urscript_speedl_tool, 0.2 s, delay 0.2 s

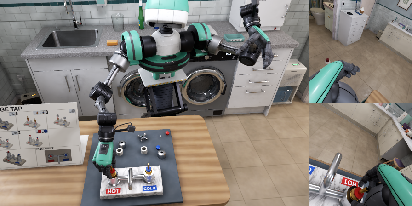R -182 810 562, 7 100 0, -17 1 -98, 20, tips 15 22 124, 15 71 125, 7 43 71, -9 40 63, -22 40 57. L 385 442 829, -50 63 -60, -84 -19 50, 96, tips 15 12 123, 21 -106 124, 4 -106 125, -13 -107 122, -28 -104 102. Base. Camera 923, -1 63 78, 100 1 0

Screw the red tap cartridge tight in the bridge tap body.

speedl(in_tool([0.000, -0.001, -0.006, 0.03, 0.02, -0.33]), a=5) # right
rq_move(204) # right
set_thumb([0.000, 0.000, 0.000]) # right
set_index([0.000, 0.000, 0.000]) # right
set_middle([0.000, 0.000, 0.000]) # right
set_ring([0.000, 0.000, 0.009]) # right
set_little([-0.001, 0.000, 0.008]) # right
speedl(in_tool([0.000, 0.000, 0.000, 0.00, 0.00, 0.00]), a=5) # left
rq_move(0) # left
set_thumb([0.000, 0.000, 0.000]) # left
set_index([0.000, 0.000, 0.000]) # left
set_middle([0.000, 0.000, 0.000]) # left
set_ring([0.000, 0.000, 0.000]) # left
set_little([0.000, 0.000, 0.000]) # left
set_base([0.000, 0.000, 0.00])
